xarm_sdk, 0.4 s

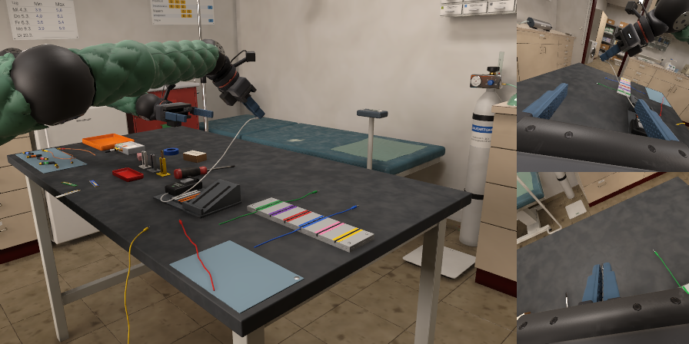R 779 527 196, 54 40 -74, 60 -80 0, 4. L 575 623 172, 89 -44 -7, -44 -90 5, 110. Camera 959 -648 391, -15 94 -29, 99 15 -3
right.set_servo_cartesian([779.4, 527.1, 196.1, 180.0, -42.0, 36.9])
right.set_gripper_position(35)
left.set_servo_cartesian([574.5, 622.9, 171.7, 143.7, -84.9, 10.1])
left.set_gripper_position(850)

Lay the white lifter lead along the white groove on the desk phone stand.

right.set_servo_cartesian([802.8, 559.0, 108.2, 180.1, -42.8, 38.1])
right.set_gripper_position(0)
left.set_servo_cartesian([574.6, 622.7, 171.8, 144.2, -85.0, 9.6])
